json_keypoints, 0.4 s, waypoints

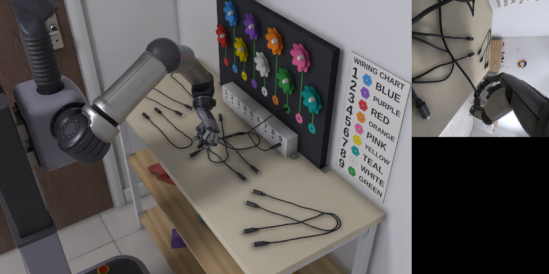R 411 -97 77, -61 -13 -78, 18 -98 2, 1, tips 14 28 90, 19 46 92, 5 37 53, -9 36 48. Base. Camera -104 -1130 1013, 36 70 -62, 87 -50 -6
{"arm": {"points": [484.4, -81.9, 170.0, 408.9, -86.7, 76.3, 412.7, -107.8, 76.7], "thumb": [14.3, 27.8, 90.2], "index": [18.9, 46.4, 92.3], "middle": [5.3, 37.4, 53.1], "ring": [-8.6, 35.9, 47.5]}, "base": [0.0, 0.0, 0.000]}

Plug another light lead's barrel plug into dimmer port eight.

{"arm": {"points": [497.8, -59.1, 219.3, 432.1, -100.3, 127.1, 446.5, -115.4, 125.9], "thumb": [15.9, 37.8, 85.8], "index": [17.3, 36.2, 86.0], "middle": [5.3, 37.4, 53.0], "ring": [-8.6, 36.0, 47.5]}, "base": [-0.1, -0.1, 0.000]}
